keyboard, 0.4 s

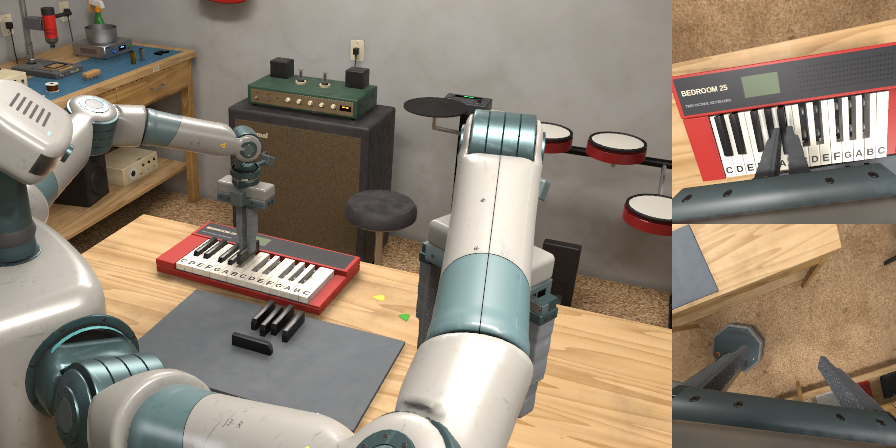R 162 504 673, 0 100 0, 63 0 -78, 128. L -193 841 1596, 0 100 0, 91 0 -42, 11. Base. Camera 1776, 1 44 90, 100 -2 0

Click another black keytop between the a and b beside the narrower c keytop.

L> f18 x11
